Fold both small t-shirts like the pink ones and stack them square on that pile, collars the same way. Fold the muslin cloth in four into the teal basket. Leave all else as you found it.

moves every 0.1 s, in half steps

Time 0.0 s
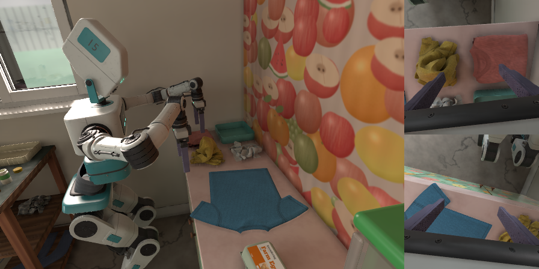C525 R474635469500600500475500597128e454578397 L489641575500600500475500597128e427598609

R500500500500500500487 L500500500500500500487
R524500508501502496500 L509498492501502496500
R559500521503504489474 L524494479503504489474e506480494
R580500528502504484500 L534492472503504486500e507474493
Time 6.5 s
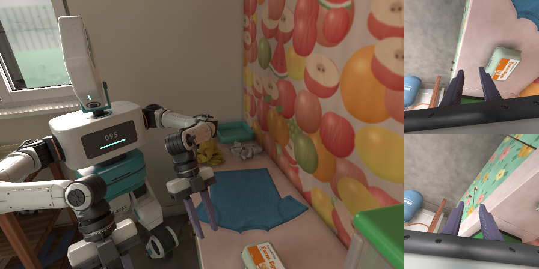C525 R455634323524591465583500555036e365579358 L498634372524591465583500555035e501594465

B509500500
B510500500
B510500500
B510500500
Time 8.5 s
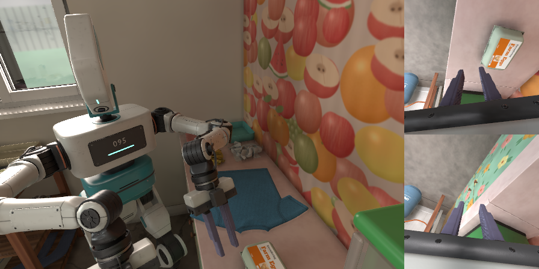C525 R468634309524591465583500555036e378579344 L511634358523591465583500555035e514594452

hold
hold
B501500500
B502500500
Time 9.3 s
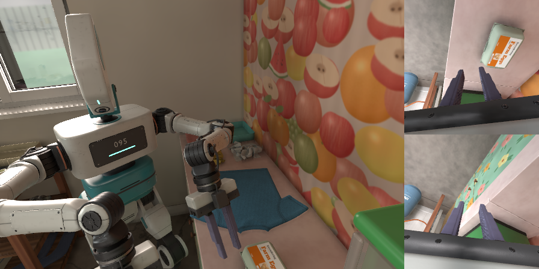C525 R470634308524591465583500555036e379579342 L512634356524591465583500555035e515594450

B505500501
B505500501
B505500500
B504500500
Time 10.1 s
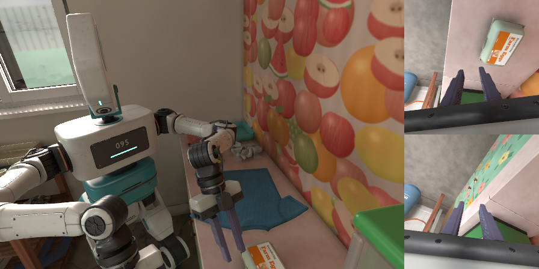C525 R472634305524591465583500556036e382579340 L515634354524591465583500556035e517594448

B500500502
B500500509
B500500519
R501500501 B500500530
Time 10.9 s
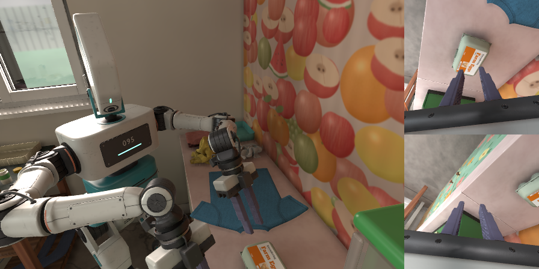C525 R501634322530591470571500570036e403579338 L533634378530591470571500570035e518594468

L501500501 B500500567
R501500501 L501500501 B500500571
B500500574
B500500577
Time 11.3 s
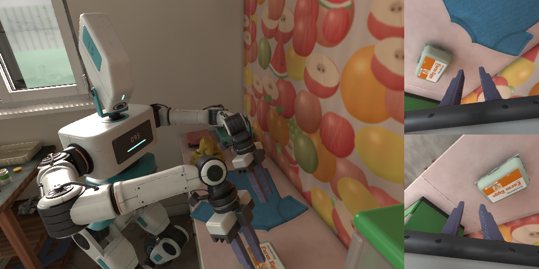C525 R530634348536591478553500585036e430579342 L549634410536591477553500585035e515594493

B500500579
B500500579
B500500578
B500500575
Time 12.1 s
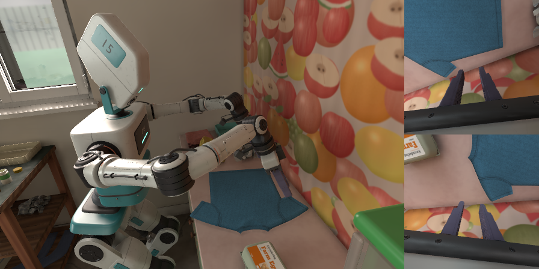C525 R567634416542591495511500599036e481579367 L558634479542591495511500599035e490594540

B500500548
B500500540
R500500497 L500500497 B500500531
B500500522
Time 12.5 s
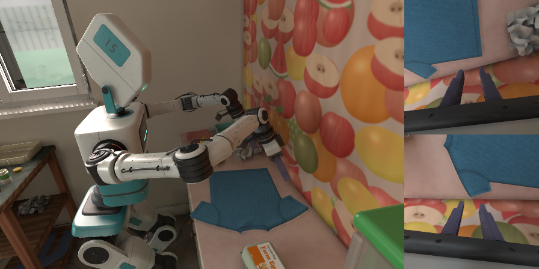C525 R572634435542591500500500600036e493579378 L555634497542591500500500600035e479594551

B500500512
R500500497 L501500499
hold
hold
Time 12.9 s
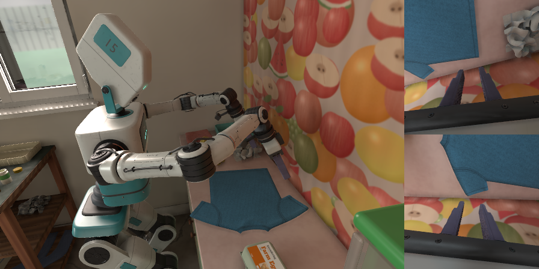C525 R572634436542591501499500600036e494579379 L555634498542591501499500600035e477594552

hold
R517528500 L517528500
R533556499 L533556499
R538570499 L540570498
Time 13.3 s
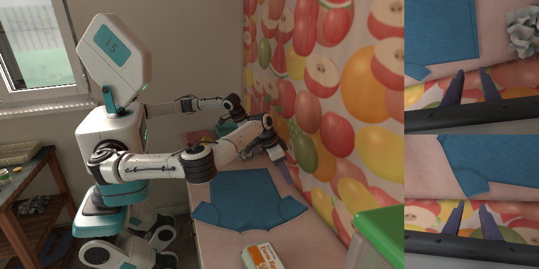C525 R577642436542591501499500600036e495582381 L559642498542591501499500600035e478597550

R537564501 L537564498
R537562501 L537562498
R537564501 L538564499
R538564499 L538566499500502500500
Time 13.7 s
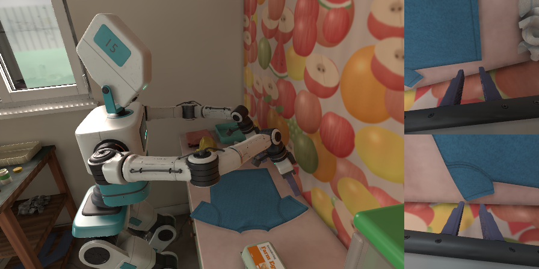C525 R585657436542591501499500600036e498590387 L568657498542591501499500600035e480603544

R535562499 L535562499
R524552502 L525552500
R513542502500502500500 L511542500
R507538502 L507536502
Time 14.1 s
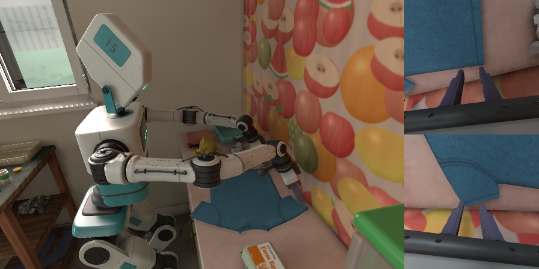C525 R590668437542591500499500600036e500597394 L572668498542591500500500600035e480608537

R506536500 L506536503
R503522500 L504522501
R501506501 L501506499
hold
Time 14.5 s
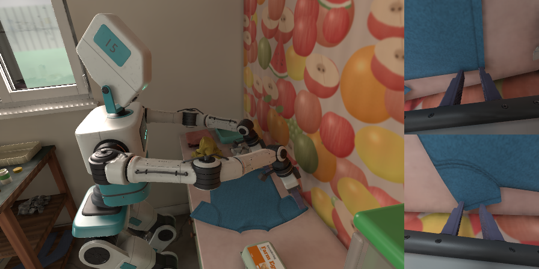C525 R590672437542591500500500600036e500599396 L573672498542591500499500600035e480610536

hold
L500500500
R500502500 L500502500
R500504500 L500504500
R500508500 L500504500
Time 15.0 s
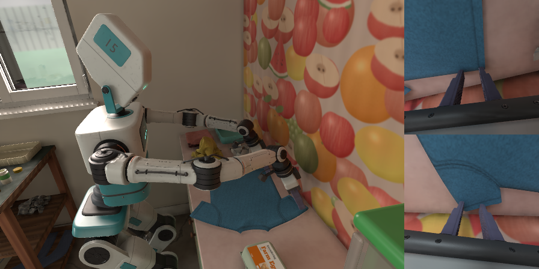C525 R590673437542591500500500600036e500600396 L573672498542591500499500600035e480610536

R500508500 L500504500
R500508500
R500506500 L500502500
R499508501 L500504500
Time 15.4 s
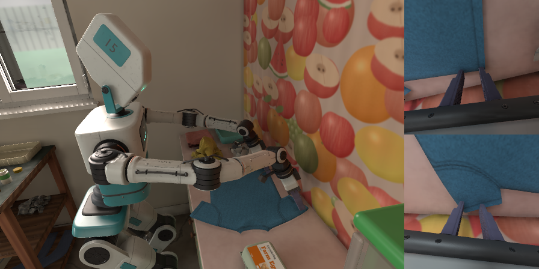C525 R590673437542591500500500600036e500600396 L573673498542591500499500600035e480611536

R500510500
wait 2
L500502500
L500504500
L500506500
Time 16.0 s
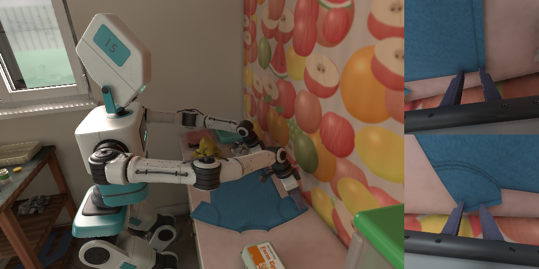C525 R590673437542591500500500600036e500600396 L573673498542591500499500600035e480611536

hold
L500506500
hold
R497508500500500500494 L501506499500500500495
L500508497
R497510500499500501490 L500508494500500500490
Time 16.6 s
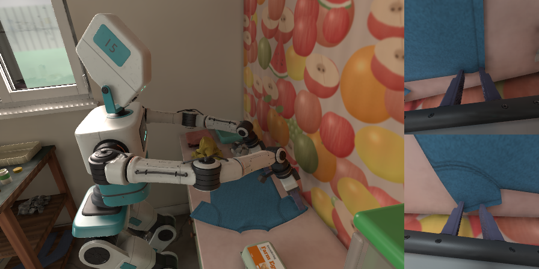C525 R590673437543590500500500600036e500600396 L573673498543590500500500600026e480611536

R497510500500500503490 L500506494
R496510499500500503490 L500508494499500501493
R496510499 L502508493
R496510499500500500493 L500506494500500503494
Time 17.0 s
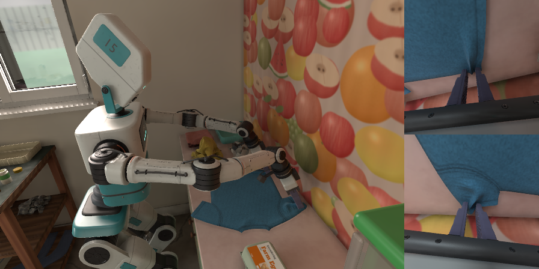C525 R590673437543590500500500600012e500600396 L573673497543590500500500600013e480611535

R496510499 L499506493
R496510499500500503496 L500508494500500500495
R494512497 L500506494
R496512499499500501495 L500508494
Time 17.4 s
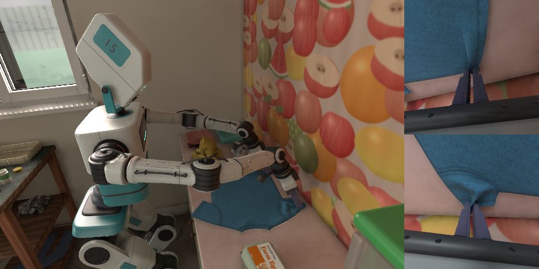C525 R589673437543590501499500600003e499600395 L573673496543590500500500600007e480611534

L500508492
R496512499
hold
hold
R497512497
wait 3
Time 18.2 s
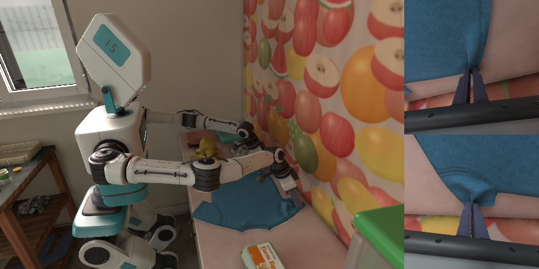C525 R589673437543590500499500600003e499600394 L573673495543590500500500600007e480611533

hold
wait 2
R492496497 L499502499500498500500
R489480497500500500500 L496496499500498497500
R490466496500500497500 L496490499499500496495
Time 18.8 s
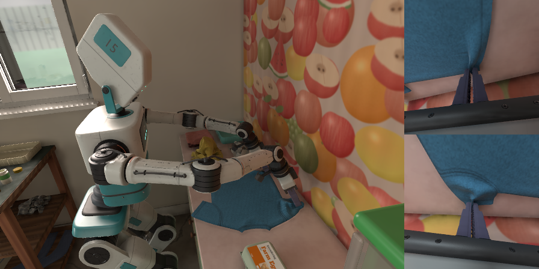C525 R587671436543590500499500600003e499599392 L573673494544590501499500600006e480611535

R489460497500500494500 L496486501499500496500
R477450500500500492500 L493480501502500493500
R463442499500500492500 L486474500502500490500
R449440499500500492500 L479474501500500489500
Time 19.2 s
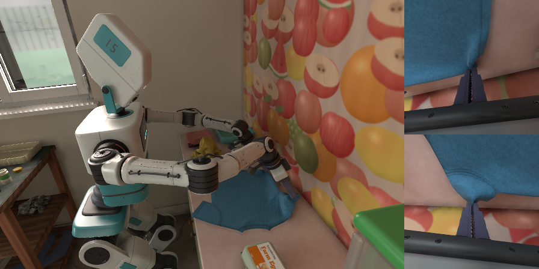C525 R581659436549587500499500600003e497592383 L570668494550587501499500600003e479611540

R441448499500500492500 L476480501499500490500
R431458500499500490500 L472484499499500490500
R426468499499500490500 L469486499499500490500
R438482499500500492500 L475492500500500492500
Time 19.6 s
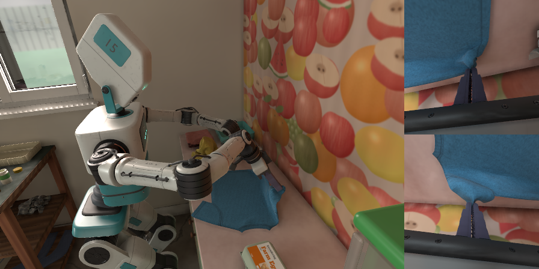C525 R566650436557582500499500600003e492587372 L564664494557582500499501600003e476613550

R452496499501500496500 L482496501500500494500
R459500501500500497500 L486498500501500496500
R463498499499500496500 L486498500501500496500
R477498500 L490500498500500497500
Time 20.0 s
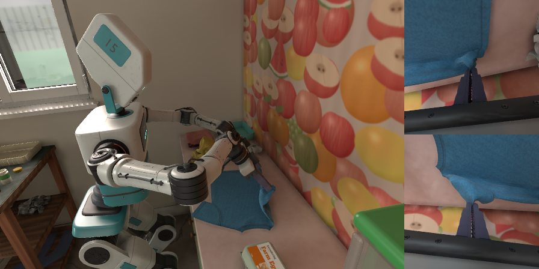C525 R557650436560580501499500600003e490586367 L561663494560580501499500600003e474614553

hold
hold
R500500500
hold
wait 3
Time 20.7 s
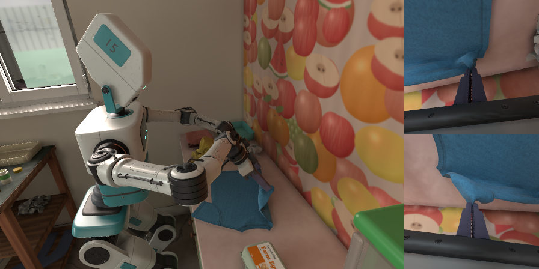C525 R557650436559581500499500600003e489586366 L561664494560580500499500600003e474614553

R469502499500500494500 L486496503500500494500
R436508500502500487500 L473496504500500489500e487502529
R428520500500500486500 L470502504502500487500
R435536499500502489500 L476510501500500489500
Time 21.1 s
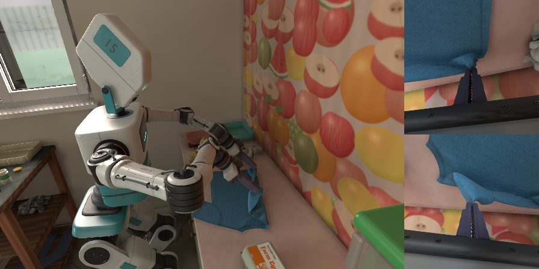C525 R544653436566575501499500600003e487588363 L555663495566575500499500600003e472615558

R446550499499502490500 L479520501500500489500
R456554501499500490500 L483520500500500489500
R473548501500500492500 L489518500500500492500
R486540500500500494500 L494514500500500494500
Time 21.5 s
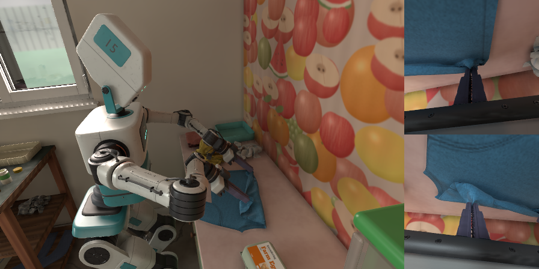C525 R536663436572570500500500600003e488595363 L552668495571570500499500600003e469619561

R492536500500500497500 L497514500500500494500
R493532498500500497500 L499512501
R496520499500500497500 L499508501500500497500
hold
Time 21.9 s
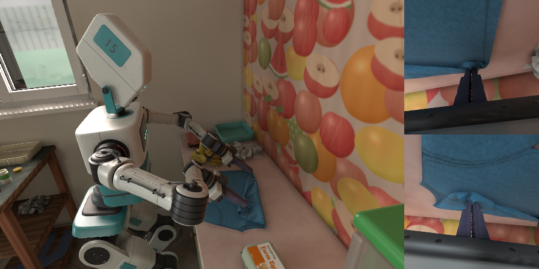C525 R535669436573568501500499600003e488600364 L552669495573568500500500600003e468621561

hold
hold
R518482499499498496500e500486500 L504496501501500499500
R535464499499498490500e501476501 L506490503501500496500
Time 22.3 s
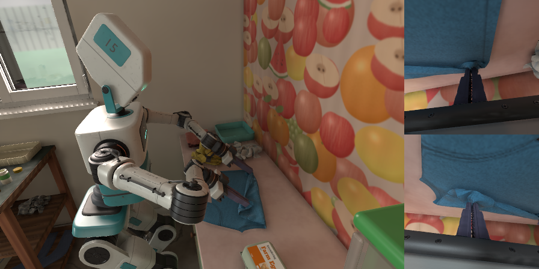C525 R538666436575566501499500600003e488599364 L552669495574567500500500600003e468621561

R541456499500500489500e500480500 L507488502502500493500
R541458502499500490500 L508488503500500492500
R542470501499500490500 L508490503
R542482501500500492500 L507494504499498496500
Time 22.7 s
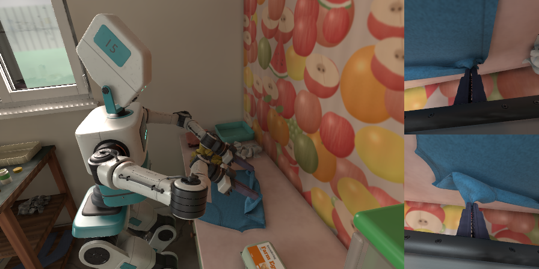C525 R547659436579561500499501600003e489595364 L554666495577564501499500600003e468621562

R542488501500500492500 L508494503500498494500
R537490501500500492500 L508496503501500496500
R517510500 L506500503
R497530500 L503506503
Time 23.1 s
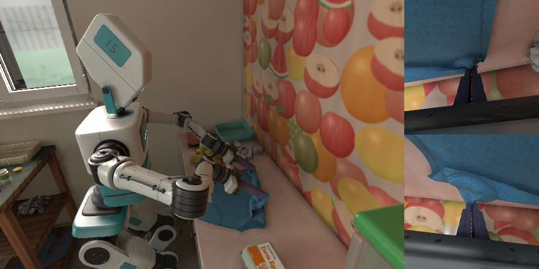C525 R553659436582557500499500600003e489596365 L555666496579562501499499600003e467621562

R489540500 L500510503
R489538500 L500508503
R494522500 L499504501
R499506499 L499502501
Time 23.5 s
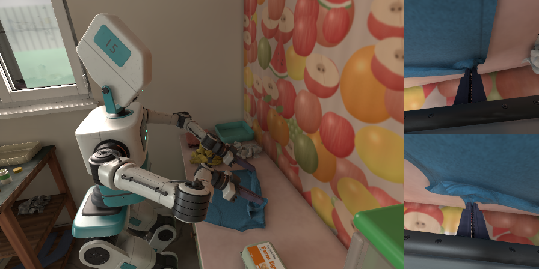C525 R551665436582557500499500600003e490600366 L555667496578562501499499600003e467622562

hold
hold
R500500500
R503498500500500503500 L503500500
R521482499500500508500 L510494499500500506500
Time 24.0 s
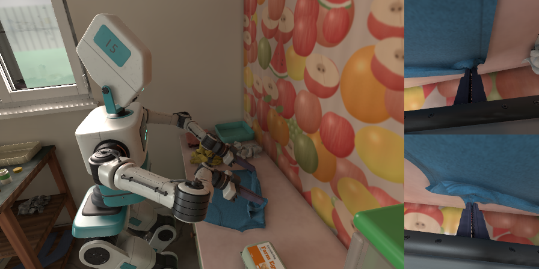C525 R552665436581559500499500600003e489600366 L555668496578563501499499600003e467622562

R541462499500500517500 L518488496500500511500
R548456501500500520500 L521486496500500514500
R547454502500500520500 L521486496498500516500
R547454502500500520500 L523484498498500516500e517470483
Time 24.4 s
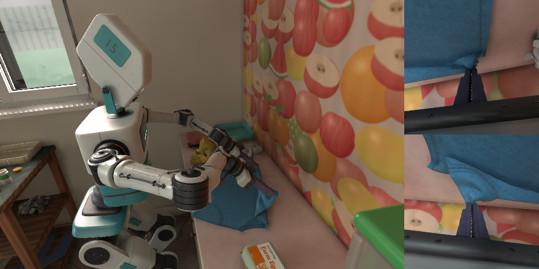C525 R562655436572570500499501600003e490591367 L560664496571571501499500600003e471618559

R548458501502500520500 L521488496500502514500
R551476501502500520500 L526496498500500517500
R555494500500500520500 L528504498500500520500
R557504501500500520500 L528506498500500520500
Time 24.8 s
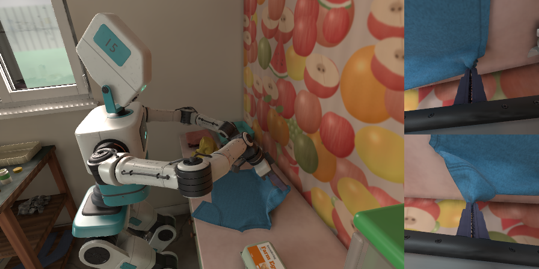C525 R574651436560580500499500600003e493586373 L566664495560580500499500600003e475613552

R557508501501500518500 L527506499500500517500
R550528500500500514500 L523514498500500514500
R544550499500500511500 L520522498500500511500
R542558498498500510500 L521522499500500511500
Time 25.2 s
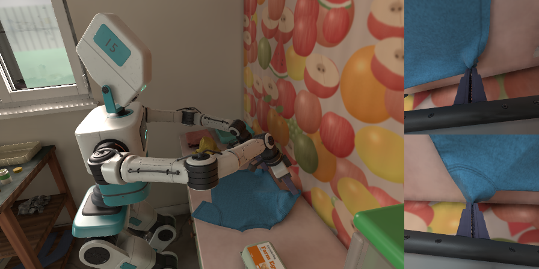C525 R585659437549587501499499600003e497590383 L571668495551586500499500600003e478611544

R537554498500500508500 L518518499501500510500
R510524499499500501500 L506506500501500501500
R484490498499500493500 L494494500502500493500
R470470498500500489500 L487488501500500489500
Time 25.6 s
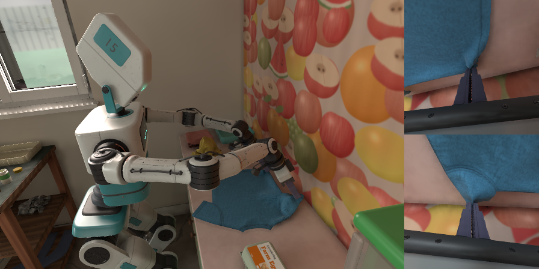C525 R586661437550586500499500600003e498592387 L572668494551586500500500600003e479611540

R466468499502500487500 L486486503499500487500
R466466499500500486500 L486488503499500487500
R465468498499500487500 L484488501499500487500
R463476499499500487500 L484490501502500487500e490502530
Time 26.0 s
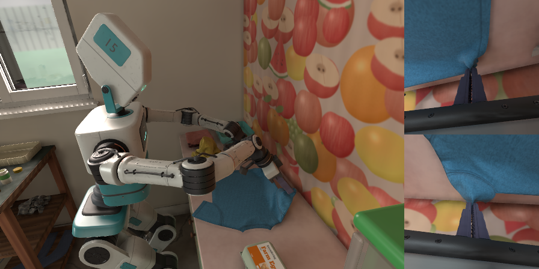C525 R578654436559580501499500600003e495588377 L568665495560580500500501600003e476613548

R460486499500500486500 L484494501502500487500e490498530
R460488499500500486500 L484494501499500487500e490504527
R458490499500500486500e486492474 L482494501499500487500
R458500499500502486500 L482498501499500487500
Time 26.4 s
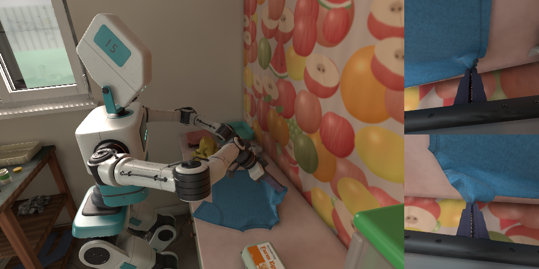C525 R568652436568573501499500600003e491587370 L564664495568574500500501600003e474614555

R458508499499502484500 L483500503500500486500
R455514499499500484500 L482504501502500487500
R455514499500500486500 L482504501500500489500
R462522501500500489500 L484504501499500490500
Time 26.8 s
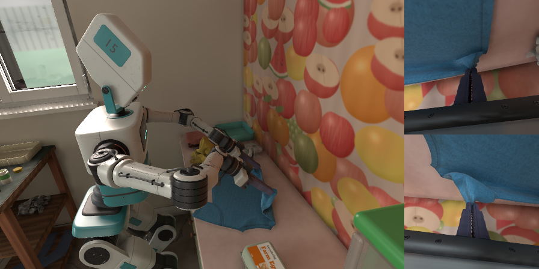C525 R559655436576565501499500600003e490590366 L560664495574567500500501600003e471617559

R470528501500500492500 L487508501500500492500
R475532500500500492500 L489510500502500493500
R475532500500500492500 L489510500500500494500
R475532500500500494500 L490510501500500494500
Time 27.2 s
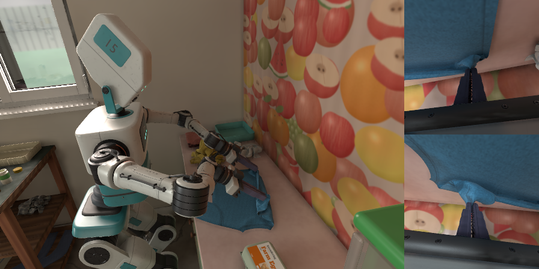C525 R553662436580560501499500600003e490595366 L558667495578563500500500600003e469620561

R475530500500500494500 L490508501500500494500
R484518501 L494506500
hold
hold
hold
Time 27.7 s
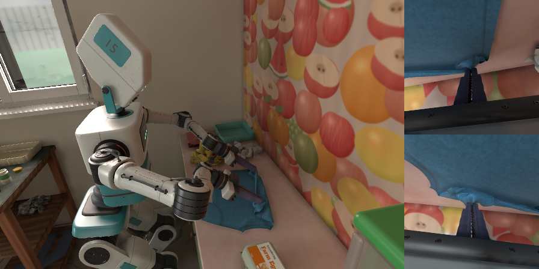C525 R550665436582558501499500600003e490598366 L557668495579561500500500600003e468621561

R499504499500500497500 L491502503500500497500
R499508499499500496500e503504506 L482504504500498494500
R497512503500500494500e512478519 L479504507502498493500
R499508501500500494510e518454530 L480504505503500494510e494504506
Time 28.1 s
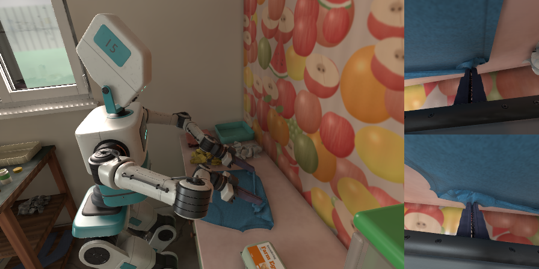C525 R550666437583555501499500600003e491597368 L554668496581558501499500600003e466623563

R499504496499500496508e512462524 L487504504500500497508
R499502496499500499519 L494500503499500499519
R497504500 L497502503
R497502500500500503531 L499502501500500500523
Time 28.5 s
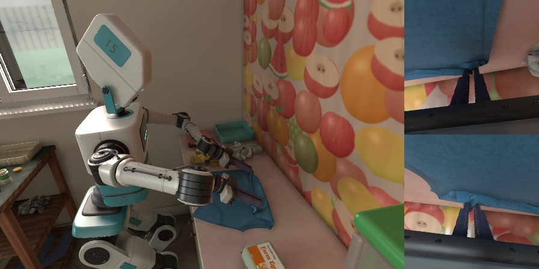C525 R549667436584554501499500600011e492592371 L552669497582557501499500600011e465623565

R497502500e501492504 L497502503
R497502500500500500518e503492506 L496500501500500500524
Re503494506 L496500501
R497502500 L496502501
